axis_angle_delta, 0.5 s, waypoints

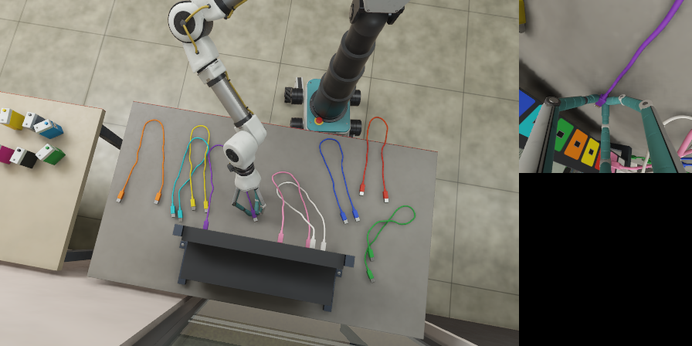R 609 -352 12, 56 17 -81, -32 95 -2, 7, tips 0 -20 198, 5 2 197, -4 2 197. Base. Camera 713 -331 1218, -20 -1 -98, -3 100 0

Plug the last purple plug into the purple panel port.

position: 0.1 -0.4 3.5; rotation: 0.04 0.04 -1.00 2.0; gripper: 0.7; thumb: 0.0 2.0 -0.7; index: -1.1 -1.6 -0.8; middle: 1.1 -1.5 -0.7
base: 0.0 0.0 0.0
